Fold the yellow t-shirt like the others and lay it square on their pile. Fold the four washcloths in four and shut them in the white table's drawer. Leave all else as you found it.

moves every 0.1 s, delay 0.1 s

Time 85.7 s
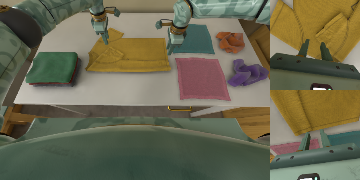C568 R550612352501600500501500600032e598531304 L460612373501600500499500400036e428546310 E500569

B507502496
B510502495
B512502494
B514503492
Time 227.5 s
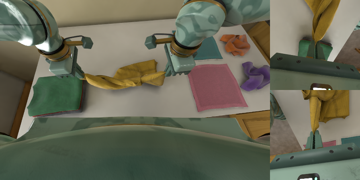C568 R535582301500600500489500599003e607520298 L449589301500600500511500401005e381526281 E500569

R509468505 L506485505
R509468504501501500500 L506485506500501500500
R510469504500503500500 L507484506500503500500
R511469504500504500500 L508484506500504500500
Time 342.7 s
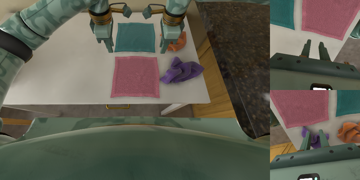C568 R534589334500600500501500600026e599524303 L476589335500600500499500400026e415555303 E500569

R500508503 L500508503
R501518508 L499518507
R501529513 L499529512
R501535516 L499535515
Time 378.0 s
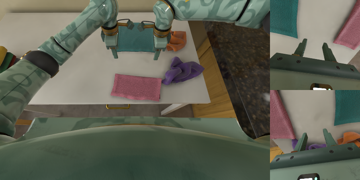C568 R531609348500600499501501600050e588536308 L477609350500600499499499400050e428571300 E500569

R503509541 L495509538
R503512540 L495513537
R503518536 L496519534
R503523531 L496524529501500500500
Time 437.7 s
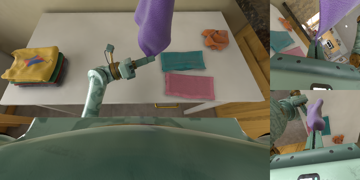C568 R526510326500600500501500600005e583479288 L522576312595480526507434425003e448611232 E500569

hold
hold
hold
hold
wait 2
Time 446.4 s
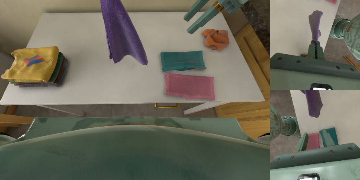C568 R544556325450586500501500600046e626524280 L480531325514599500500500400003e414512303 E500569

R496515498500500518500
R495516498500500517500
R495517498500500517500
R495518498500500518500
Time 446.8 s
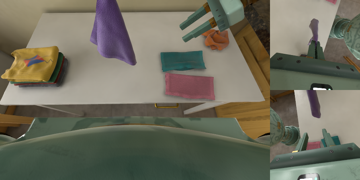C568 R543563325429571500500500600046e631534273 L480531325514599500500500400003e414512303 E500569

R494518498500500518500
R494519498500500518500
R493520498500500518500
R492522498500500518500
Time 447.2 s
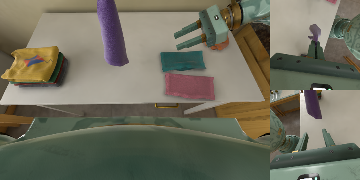C568 R540571324413550500500500600046e633542268 L480531325514599500500500400003e414512303 E500569

R491523498500500517500
R490524498500500517500
R489524499500500517500
R490520499500500514500
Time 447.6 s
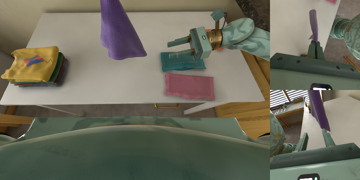C568 R536582324403526500500500600046e631554267 L480531325514599500500500400003e414512304 E500569

R493514499500501510500
R496506499
hold
hold
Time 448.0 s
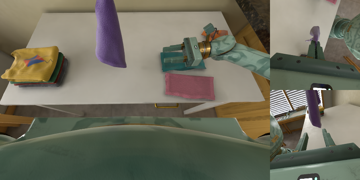C568 R534586324402517501501500600046e630559267 L480531325514599500500500400003e414512304 E500569

R500500499
hold
hold
hold
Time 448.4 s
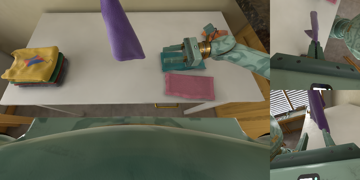C568 R534586324402518501501500600046e630559267 L480531325514599500500500400003e414512303 E500569

hold
hold
hold
hold
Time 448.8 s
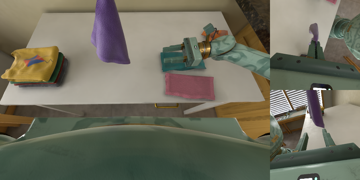C568 R534586324402518501501500600046e630559267 L480531325514599500500500400003e414512303 E500569

hold
hold
hold
hold
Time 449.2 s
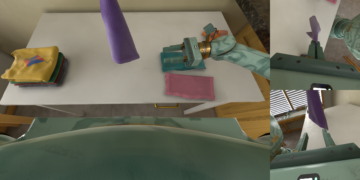C568 R534586324402518501501500600046e630559267 L480531325514599500500500400003e414512303 E500569

hold
hold
hold
hold
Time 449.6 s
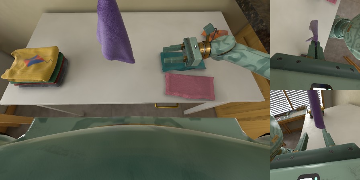C568 R534586324402518501501500600046e630559267 L480531325514599500500500400003e414512303 E500569

hold
hold
hold
hold
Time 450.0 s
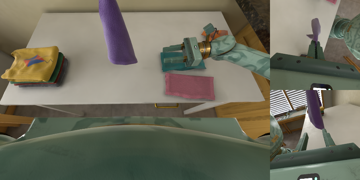C568 R534586324402518501501500600046e630559267 L480531325514599500500500400003e414512303 E500569

hold
hold
hold
hold
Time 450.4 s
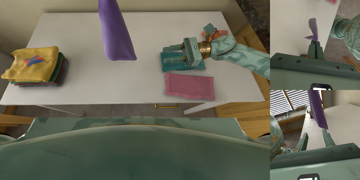C568 R534586324402518501501500600046e630559267 L480531325514599500500500400003e414512303 E500569

hold
hold
hold
hold
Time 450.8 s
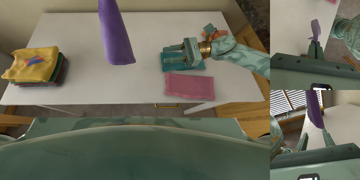C568 R534586324402518501501500600046e630559267 L480531325514599500500500400003e414512303 E500569

hold
hold
hold
hold
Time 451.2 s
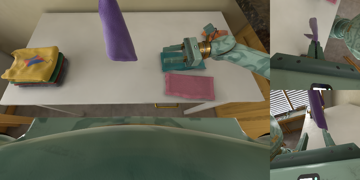C568 R534586324402518501501500600046e630559267 L480531325514599500500500400003e414512303 E500569

hold
hold
hold
hold
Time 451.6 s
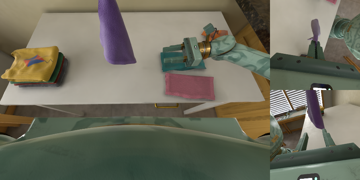C568 R534586324402518501501500600046e630559267 L480531325514599500500500400003e414512303 E500569

hold
hold
hold
hold
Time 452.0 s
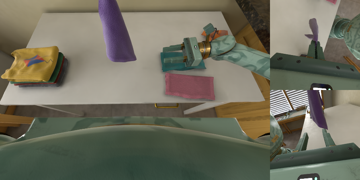C568 R534586324402518501501500600046e630559267 L480531325514599500500500400003e414512303 E500569

hold
hold
hold
hold
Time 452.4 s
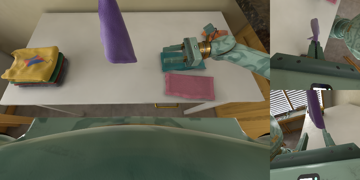C568 R534586324402518501501500600046e630559267 L480531325514599500500500400003e414512303 E500569

hold
hold
hold
hold
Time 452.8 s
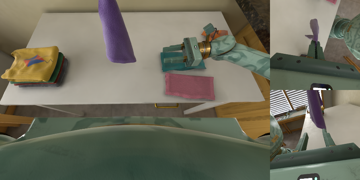C568 R534586324402518501501500600046e630559267 L480531325514599500500500400003e414512303 E500569

hold
hold
hold
hold
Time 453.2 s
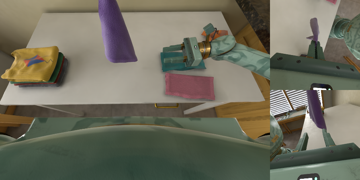C568 R534586324402518501501500600046e630559267 L480531325514599500500500400003e414512303 E500569

hold
hold
hold
hold
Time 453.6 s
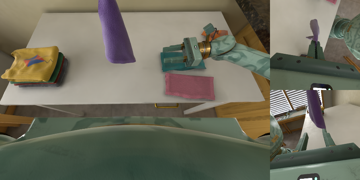C568 R534586324402518501501500600046e630559267 L480531325514599500500500400003e414512303 E500569

hold
hold
hold
hold
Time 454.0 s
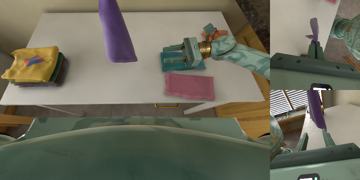C568 R534586324402518501501500600046e630559267 L480531325514599500500500400003e414512303 E500569

hold
hold
hold
hold
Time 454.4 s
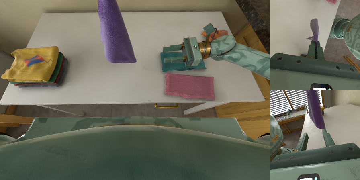C568 R534586324402518501501500600046e630559267 L480531325514599500500500400003e414512303 E500569

hold
hold
hold
R499499500500500500490 L500500499501505500500e499498499
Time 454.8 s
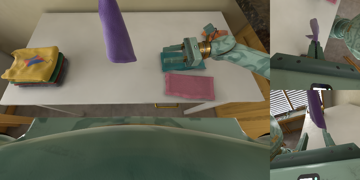C568 R534586324402518501501500600046e630559267 L480531325514599500500500400003e414512303 E500569

R497499500 L500500499501509500500
R496498501 L499499500502513500500e500496499
R495498501 L500499500502517500500
R494498502 L500499499503518500500e499498499
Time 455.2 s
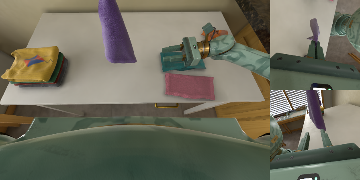C568 R532585324402518501501500600036e629559268 L480531325514599500481502402003e414511303 E500569

R494498502 L500500499503518500500
R494498501 L499499499503518500500e500499500
R494498501 L500499500502518500500
R494498502e497499505 L500499500503518500500e500498499
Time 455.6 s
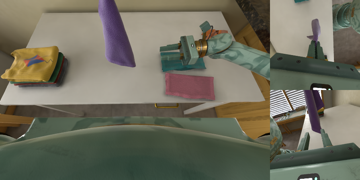C568 R530584325402518501501500600036e628559269 L480531325514599500456506410003e414511303 E500569

R494498502e497498505 L500500499503518500500
R494498501501500501500e497500505 L500499498503518500500e500498499
R494499501e497502504 L500500499502518500500
R495498502500500500500 L500499500502518500500e501498500
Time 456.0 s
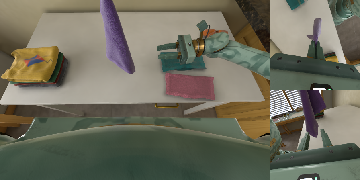C568 R527584326401517501500500600036e627560271 L480531325514599500434509426003e413511303 E500569

R495498502 L500500500503518500500
R494498501 L500499499503518500500e500499500
R494498501 L500500499503518500500
R494498502 L500499500502518500500e499498499
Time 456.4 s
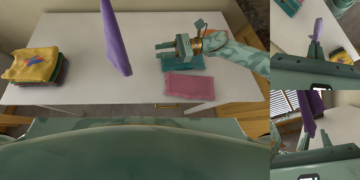C568 R525583327401517500500500600036e626560273 L480531325514599500416512447003e414510303 E500569

R494498502 L500499499502518500500
R494498501 L499499499503518500500e499498499
R495498501 L500500499503518500500
R494498502 L500500500503518500500e500499500
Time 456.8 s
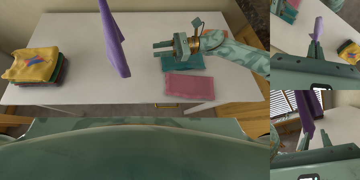C568 R522583328401517501501500600036e624560275 L480531325514599500405513472003e413511303 E500569

R494499501 L500500499502518500500
R494498501 L500499500502518500500e500500500
R494498502 L500499499503518500500
R494498502 L500499499503518500500e501498500
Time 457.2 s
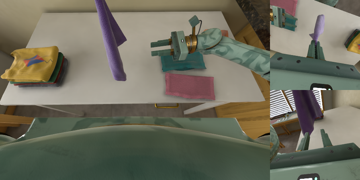C568 R520582329401517500500500600036e623561277 L480531325514599500401514499003e414511303 E500569

R494498501 L500500499502518500500
R495498501 L500499500502517500500e499498499
R495499501 L500500499503518500500
R494498502 L500499499503518500500e498499499
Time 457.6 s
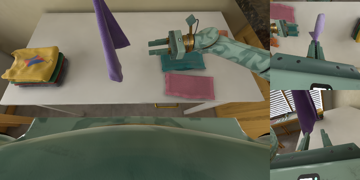C568 R517582330401517500500500600036e622561278 L480531325514599500404513526003e414511303 E500569

R494498502 L500500499502518500500
R494498502 L500499500502518500500e500500500
R495498502 L500499500502517500500
R496498501 L500499499502514500500e499498499
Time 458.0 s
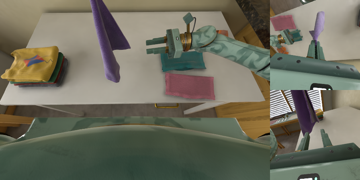C568 R515581331401517500500500600036e620561280 L480531325514599499414512550003e414511303 E500569

R497499500 L500500499502510500500
hold
hold
L500499499500500500500
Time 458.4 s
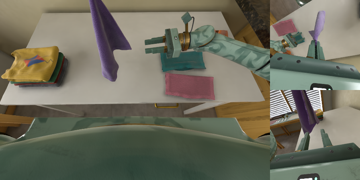C568 R514581331401517500501500600036e620561280 L480531325514599500419511558003e414510303 E500569

hold
hold
hold
hold
